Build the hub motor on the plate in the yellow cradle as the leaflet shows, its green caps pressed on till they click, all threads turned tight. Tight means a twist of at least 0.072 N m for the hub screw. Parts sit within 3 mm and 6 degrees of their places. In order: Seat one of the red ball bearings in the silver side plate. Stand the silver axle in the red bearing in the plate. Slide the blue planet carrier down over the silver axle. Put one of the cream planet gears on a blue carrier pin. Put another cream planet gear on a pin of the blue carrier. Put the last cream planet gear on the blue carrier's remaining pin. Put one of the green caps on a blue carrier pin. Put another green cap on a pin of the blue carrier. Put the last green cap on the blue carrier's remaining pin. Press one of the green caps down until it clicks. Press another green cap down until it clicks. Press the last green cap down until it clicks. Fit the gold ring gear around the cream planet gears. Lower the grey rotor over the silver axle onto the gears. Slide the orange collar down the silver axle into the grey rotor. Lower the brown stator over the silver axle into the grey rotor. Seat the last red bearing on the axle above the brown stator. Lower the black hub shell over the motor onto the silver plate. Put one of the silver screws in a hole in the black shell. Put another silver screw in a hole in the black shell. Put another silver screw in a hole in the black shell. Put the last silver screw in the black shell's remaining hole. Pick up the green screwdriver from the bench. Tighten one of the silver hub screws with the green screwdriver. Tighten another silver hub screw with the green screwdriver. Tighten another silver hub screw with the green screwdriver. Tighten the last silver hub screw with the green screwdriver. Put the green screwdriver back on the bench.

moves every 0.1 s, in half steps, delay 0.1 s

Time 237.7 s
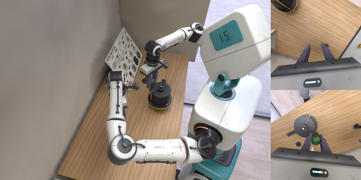C549 R511707437500600500430500428033e572649480 L469711392500600500525500403050e477654318

R501500498500458500500
R500500500
hold
hold
R500508500
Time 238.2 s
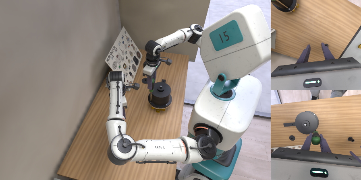C549 R511707437500600500451500413033e571651481 L469711392500600500525500403050e477654318

R500514500500504500500
R500512500500530500500
R500504500500560500500
R500504500500584500500
R499504502500600500500e507478496
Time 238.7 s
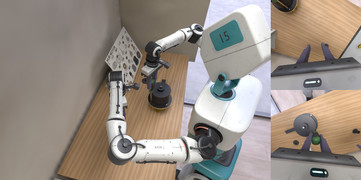C549 R511709437500600500427500432033e571651481 L469711392500600500525500403050e477654318

R499504502500608500500
R499504502500610500500
R499504502500610500500
R499504502500610500500e508476492
R500504500502610501500
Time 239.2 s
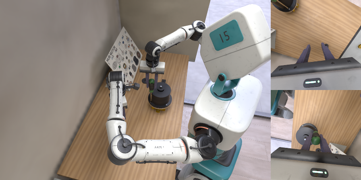C549 R511709437500600499404500527033e573646479 L469711392500600500525500403050e477653318

R502504501502610501500
R502504501500610500500
R501504502500610500500e509472488
R502504501500610500500
R500504500502610501500
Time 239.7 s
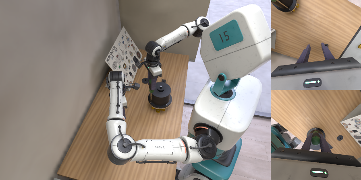C549 R511709437500600499475501597033e575639477 L469711392500600500525500403050e477653318

R500504500502610499500
R500504500500610500500e506470477
R502504501502610501500
R501504498502610501500
R500504500501608498500
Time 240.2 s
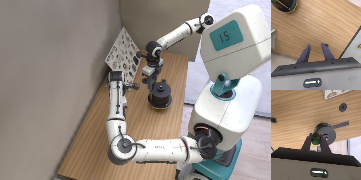C549 R512709437500600499571501570033e578631472 L469711392500600500525500403050e477654318

R500504500501608498500
R500504500500610500500e506468464
R501504498502606501500
R501504498502592499500
R500504500501574498500
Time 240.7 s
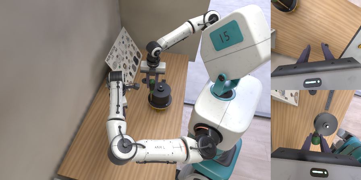C549 R511709436499600500597501476033e579623464 L469711392500600500525500403050e477654318

R500504500500542500500
R500504500500514500500
hold
hold
R500496500
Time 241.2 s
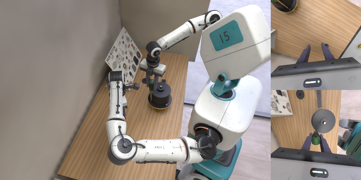C549 R511709436500600500587500451033e580621460 L469711392500600500525500403050e477654318

R500488500500494500500
R500488500500470500500
R500496500500440500500
R502500501500414500500
R500500500500400500500
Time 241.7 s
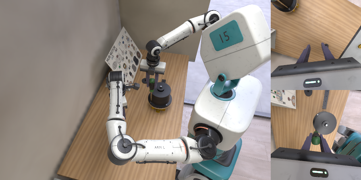C549 R511708436500600500598500482033e580622463 L469711392500600500525500403050e477654318

R499500502502394501500
R499500502502392501500e493524525
R502500501500392500500
R500500500500392500500
R499500502500392500500
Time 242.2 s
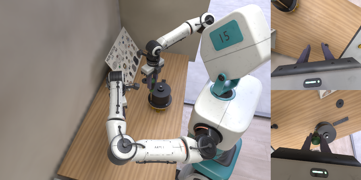C549 R512708437500600500567500575033e578629471 L469711392500600500525500403050e477653318

R499500502500392500500e493526519
R499500502500392500500
R500500500500392500500
R498500499500392500500
R498500501500392500500e492520508
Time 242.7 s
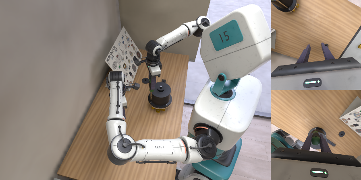C549 R511708437500600500469500595033e576638476 L469711392500600500525500403050e477653318

R498500499500392500500
R500500500500392500500
R498498499500392500500
R498500499500392500500
R501500498502390501500e493518504
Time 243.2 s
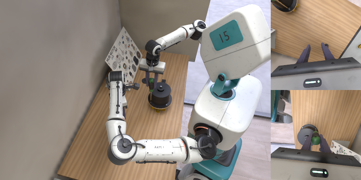C549 R511707437500600500402500522033e573644479 L469711392500600500525500403050e477653318

R501500498502390501500
R501500498501392498500
R499500498501394498500
R501500498500408500500e495512503
R500500500500428500500
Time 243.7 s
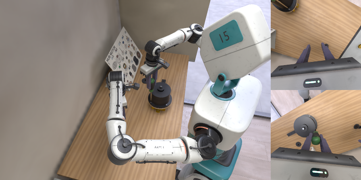C549 R511708437500600500431500428033e571650480 L469711392500600500525500403050e477654318

R500498500500458500500
hold
hold
hold
hold
R500508500
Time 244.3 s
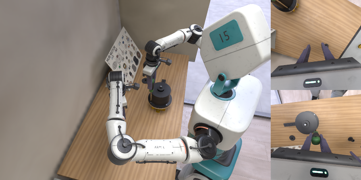C549 R511708437500600500451500413033e570652481 L469711392500600500525500403050e477653318

R500514500500504500500
R499512502500530500500
R499504502500560500500
R499504502500584500500
R499504502500602500500e509480496
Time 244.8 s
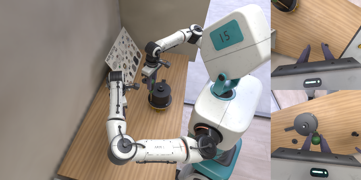C549 R511709437500600500438500421033e571651481 L469711392500600500525500403050e477653318

R499504502500608500500
R499504502500610500500
R502504501500610500500
R502504501502610501500e510474494
R502504501502610501500
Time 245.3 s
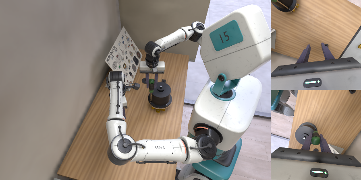C549 R511709437500600500401501517033e573647480 L469711392500600500525500403050e477654318

R501504502500610500500
R501504502500610500500
R502504501500610500500e510470486
R500504500502608501500
R500504500502608501500
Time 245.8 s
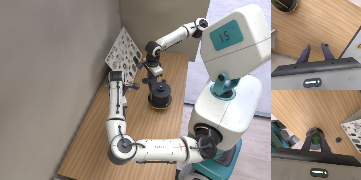C549 R511709437500600499466501594033e575639477 L469711392500600500525500403050e477653318

R500504500500610500500
R500504500500610500500
R501504498502608501500e506468477
R501504498502608501500
R500504500500610500500
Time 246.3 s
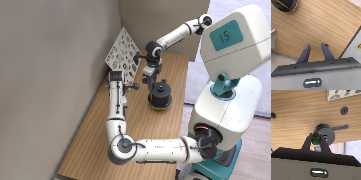C549 R511709437500600499563501577033e577632473 L469711392500600500525500403050e477653318

R500504500500610500500
R500504500501608498500e505468466
R498504499501606498500
R501504498501592498500
R501504498500572500500
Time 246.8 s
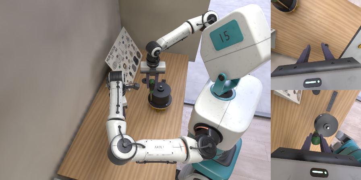C549 R511709437500600499599500484033e579624465 L469711392500600500525500403050e477653318

R500504500500542500500
hold
hold
hold
R500496500
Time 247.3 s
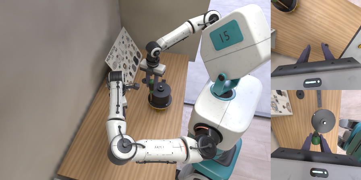C549 R511709436500600500587500451033e579622462 L469711392500600500525500403050e477653318

R500488500500494500500
R500488500500470500500
R502496499502440501500
R502500501500416500500
R502500501500400500500
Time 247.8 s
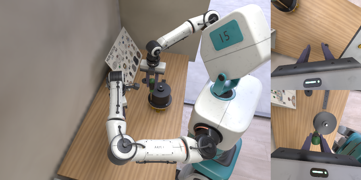C549 R511708436500600500598500482033e579623464 L469711392500600500525500403050e477653318

R499500502500394500500
R499500502500392500500
R499500502500392500500e492526521
R499500502500392500500
R500498500500392500500
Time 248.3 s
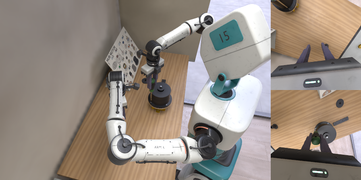C549 R511708437500600500567500574033e578631472 L469711392500600500525500403050e477653318

R500500500500392500500
R500500500500392500500
R500500500500392500500e492522512
R498500501500392500500
R498500499500390500500
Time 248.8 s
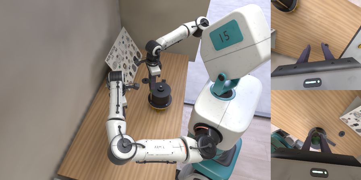C549 R511708437500600500470500595033e575638477 L469711392500600500525500403050e477653318

R498500499500390500500
R498500499500392500500e494520507
R500500500500392500500
R500500500500392500500
R498500499500392500500
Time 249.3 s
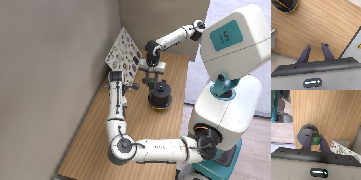C549 R511708437500600500405500531033e573645479 L469711392500600500525500403050e477654318

R499500498500392500500e493516502
R501500498500392500500
R501498498500394500500
R501500498500408500500
R501500498502426501500
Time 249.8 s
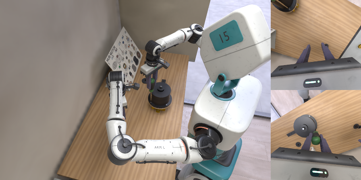C549 R511708437500600499430499428033e571651481 L469711392500600500525500403050e477654318

R500500500502458501500
R500500500500486500500
hold
hold
R500506500
